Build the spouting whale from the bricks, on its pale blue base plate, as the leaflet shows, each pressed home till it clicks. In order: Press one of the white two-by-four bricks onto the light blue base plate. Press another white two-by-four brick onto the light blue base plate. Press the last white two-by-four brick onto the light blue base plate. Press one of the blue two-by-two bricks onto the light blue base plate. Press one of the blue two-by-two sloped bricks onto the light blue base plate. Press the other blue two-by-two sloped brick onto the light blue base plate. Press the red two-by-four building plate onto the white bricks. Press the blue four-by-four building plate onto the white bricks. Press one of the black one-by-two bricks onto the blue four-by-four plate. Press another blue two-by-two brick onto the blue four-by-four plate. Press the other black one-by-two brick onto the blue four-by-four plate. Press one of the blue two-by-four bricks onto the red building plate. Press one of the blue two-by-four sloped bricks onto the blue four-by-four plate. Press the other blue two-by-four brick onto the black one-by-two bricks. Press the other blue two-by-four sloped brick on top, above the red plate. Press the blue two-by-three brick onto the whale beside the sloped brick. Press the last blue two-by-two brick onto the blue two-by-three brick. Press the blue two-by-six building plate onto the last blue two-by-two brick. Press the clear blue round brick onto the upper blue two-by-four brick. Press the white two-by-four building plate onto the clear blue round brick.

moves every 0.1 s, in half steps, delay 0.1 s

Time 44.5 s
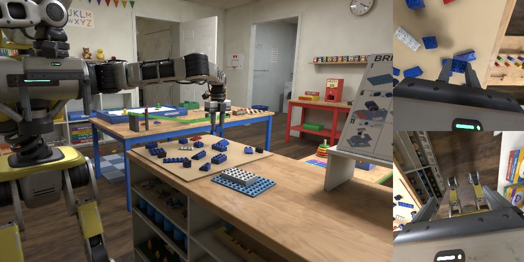C513 R424529391500600500422500437110e377485337 L527568523501600500588499547030e500500453

L528502367499488502500e472494399
L528502367499488502500e466494406
L528500367500488500500e462498413
L528500369498488499500e458500420
L530500369498488499500e460504433
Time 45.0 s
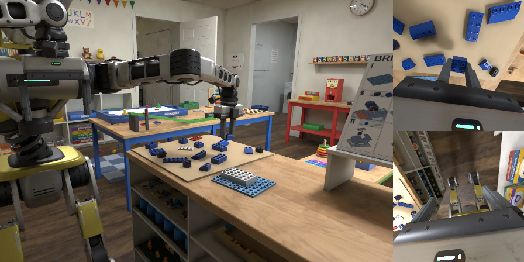C513 R424529391500600500422500437110e377485337 L534568487500600501583500556030e490499428

L530500369500488500500e459506439
L528502369500488500500e459508445
L528502367498488499500e463508454
L530502369498490499500e470512465
L529506371500490500500e476516473
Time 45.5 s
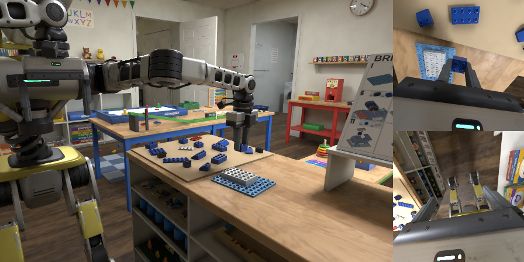C513 R424529391500600500422500437110e377485337 L542568451500600500576500565030e480502415

L527522381500490500500e483524481
L522538396498492499500e496526493
L514546433
L508542471498498499500
L504526493
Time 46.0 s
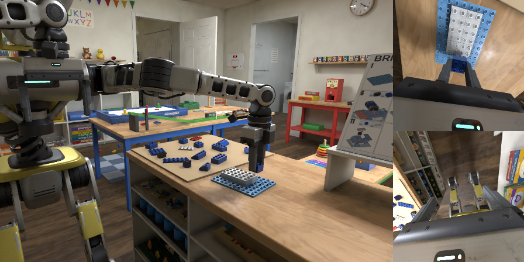C513 R424530391500600500422500437110e377486337 L547576426500600500572500570030e478509412

hold
L500500500
hold
L500500500
L499506498
L499512496
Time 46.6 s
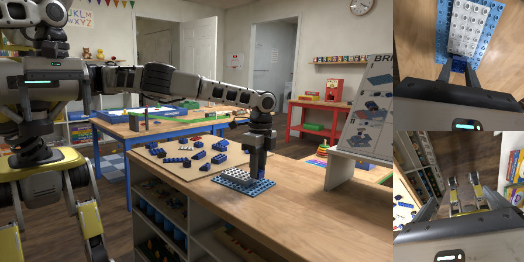C513 R424529391500600500422500437110e377486337 L548579425500600500571500570030e478510412

L499520496
L500524500500498500500
L499520502
L497514503
L499510504
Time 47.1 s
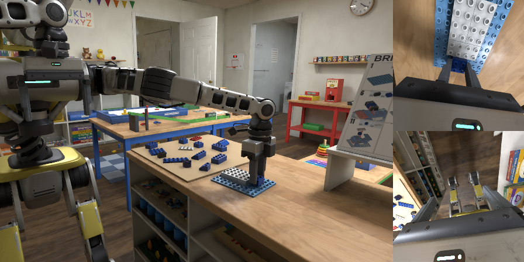C513 R424529391500600500422500437110e377486337 L547584425500600500571500571030e478512413

L501508502
L503504503
L503504505
L501508502
L498512499
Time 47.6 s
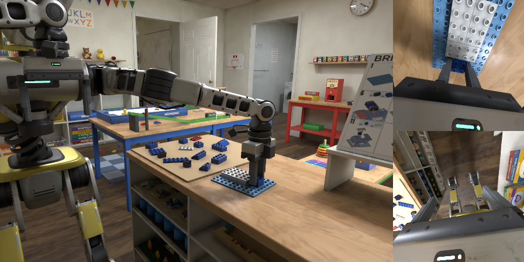C513 R424529391500600500422500437110e377486337 L548585426500600500571500571030e479513413

L498520499
L498526499
L498526499
L498528499
hold
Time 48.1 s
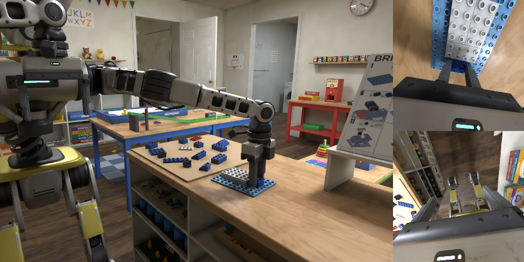C513 R423529391500600500422500437110e377486337 L548586426501600500571500571030e479514413

hold
L498514499
L498504499
L498500499
L498500499499500502510
L498500499500500500509
L500500500
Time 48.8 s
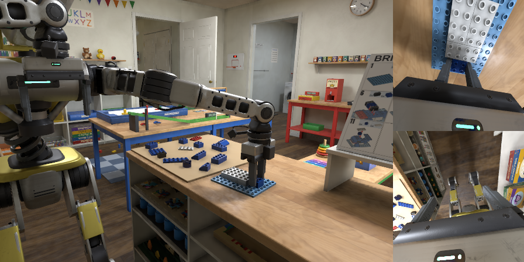C513 R424529391500600500422500437110e377486337 L547586426500600500571500571040e478514413

hold
L500494500
L500470500
L502442507500504500500e500464500
L504430536500512500500e510454509
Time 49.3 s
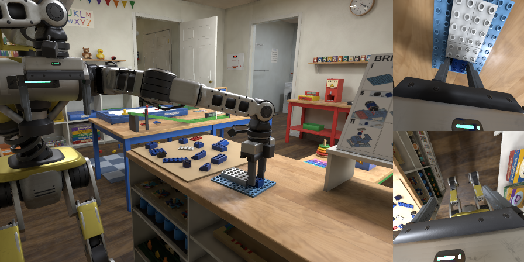C513 R424529391500600500422500437110e377486337 L547581426501600500571500570039e478510412

L507438572500518500500
L511458605499526502500
L514476624500532500500
L513492632502536501500
L515496633502538501500e548494567
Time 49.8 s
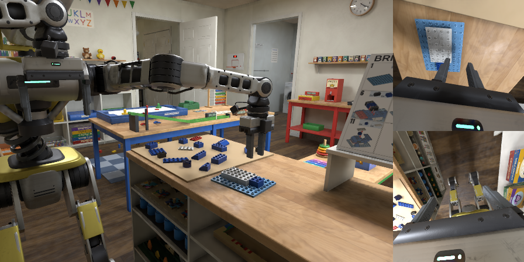C513 R424529391500600500422500437110e377486337 L550569450500600499585500553039e486504422

L515498635500538500500e547492577
L515498633500538500500e545494585
L513502632500538500500
L514506630501536498500
L512522622501532498500
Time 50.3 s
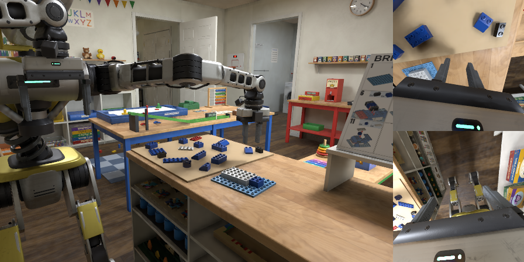C513 R424529391500600500422500437110e377486337 L554569486500600499598501520039e498503446

L511536603502526499500
L507546566502516501500
L505544528500508500500
L502526507
L500508500501502498500
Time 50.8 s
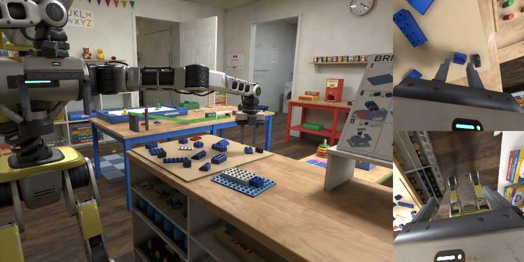C513 R424529391500600500422500437110e377486337 L556579504500600500600501503039e501510460

hold
hold
L503502497500500500503
L506508493500502500500
L504518495
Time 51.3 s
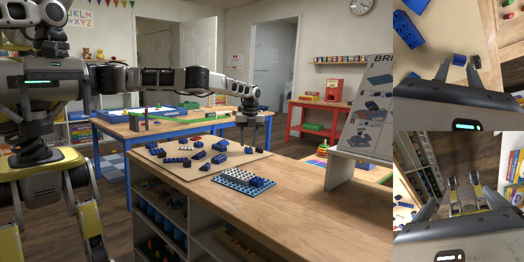C513 R424529391500600500422500437110e377486337 L557579504500600500600500502042e501511460

L501524498
L500524500e502508507
L500518500
L500510500
hold
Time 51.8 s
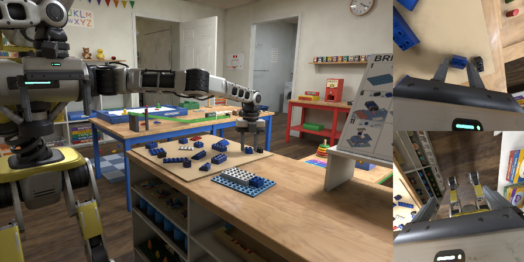C513 R424529391500600500422500437110e377486337 L557585503500600500600500502042e501513460

hold
L500500500500500500460
L500500500500500500460
L500500500500500500469
hold
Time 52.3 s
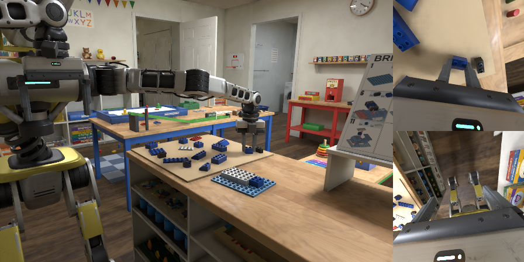C513 R424529391500600500422500437110e377486337 L557585503500600500600500502030e501513460

hold
hold
L500470500
L497440495500502500500
L487426472500510500500
L475432441500518500500
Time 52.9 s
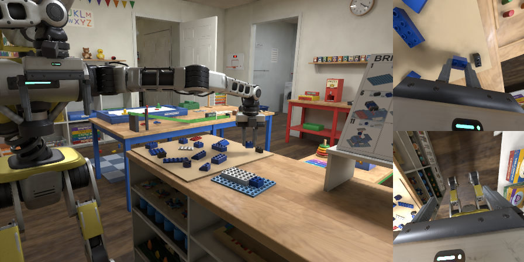C513 R424529391500600500422500437110e377486337 L556575501501600500600499499030e501507456

L461452408499526502500e470448398
L452474387499534502500
L447490377501540502500
L445500375501542502500
L445502375499542502500
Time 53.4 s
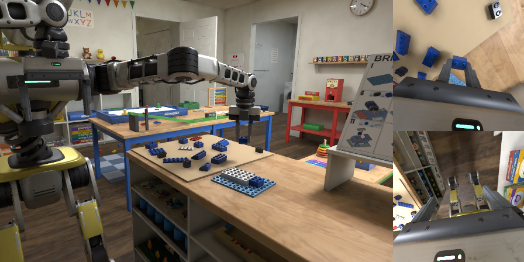C513 R424530391500600500422500437110e377486337 L543567473501600500595500468030e489498427

L445504375499542502500e425482411
L443506374499542502500
L445510377500540500500
L450524387500534500500
L457538401499528502500
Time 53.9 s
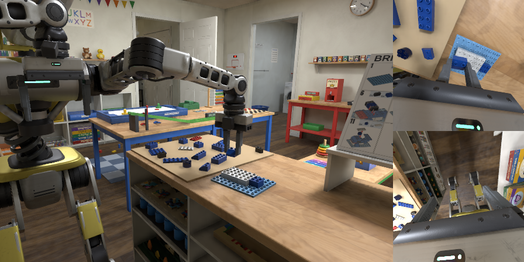C513 R424529391500600500422500437110e377486337 L529570440501600501577500436030e468496406

L472546436499518502500
L488542470498510499500e488514490
L496528491498504499500
hold
hold
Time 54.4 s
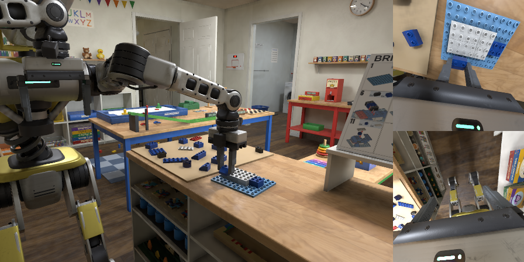C513 R424529391500600500422500437110e377486337 L525578431500600500571500429030e463500402

hold
hold
hold
L501498502
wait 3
L498506499
L494514498
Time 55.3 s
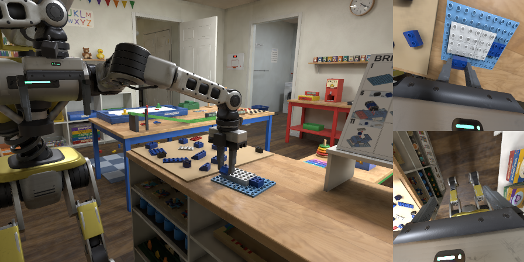C513 R424529391500600500422500437110e377486337 L525578432500600500571500429030e463500403

L494522498
L498526499
L502522501
L503514503
L504508501
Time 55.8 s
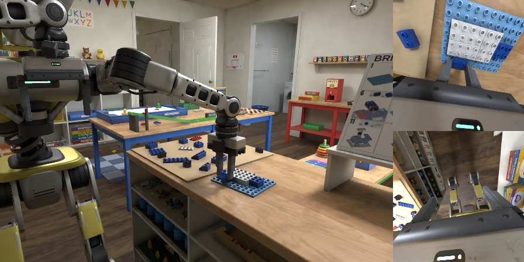C513 R424529391500600500422500437110e377486337 L524584432500600500571500429030e464503402

L502508499
L503504497
L503502497
L502506501
L499512502
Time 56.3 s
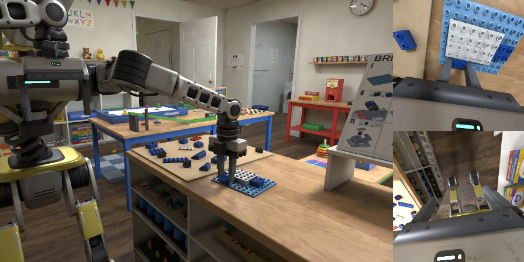C513 R424529391500600500422500437110e377486337 L525585431500600500571500429030e464504403

L498518501
L498524501
L498524501
L499526502
hold
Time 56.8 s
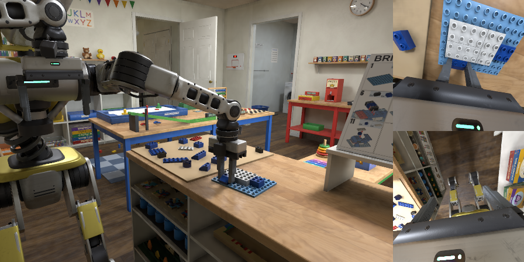C513 R423529391500600500422500437110e377486337 L525585431501600500571499429031e464504403

hold
L498514501
L498504501
L498500501
L498500501501500502510
L499500502501500502509
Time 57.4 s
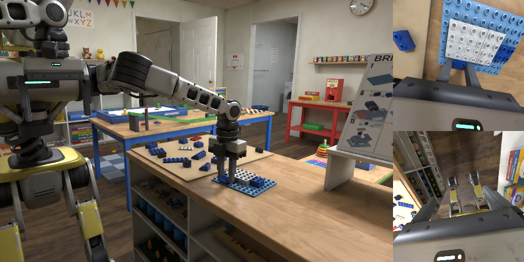C513 R424530391500600500422500437110e377486337 L525585431501600500571499429030e464504402

hold
hold
hold
hold
L500494500
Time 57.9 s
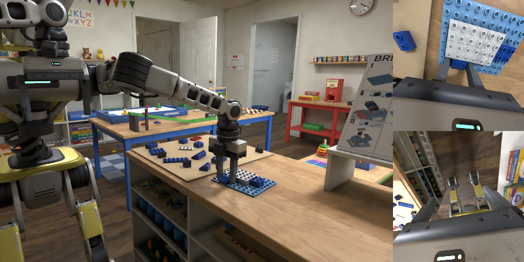C513 R424529391500600500422500437110e377486337 L525585432500600500571500429039e464504403

L500472500500498500500
L498448501500490500500e492466500
L493438509500466500500e488462499
L489442516500442500511e488470499
L484458527500428500500e492478500
